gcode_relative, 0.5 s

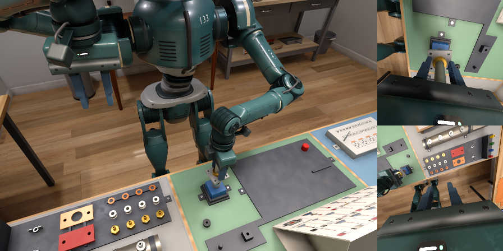R 402 -286 1268, -1 -5 -100, -7 -100 5, 36. L 428 -2 935, 1 0 -100, 100 -8 1, 42. Base. Camera 812 -243 1539, -69 25 -68, 34 94 0

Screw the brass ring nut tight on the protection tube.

T2 G91 G1 X0.1 Y0.4 Z0.0 A0.0 B0.0 C-4.1 S24.9
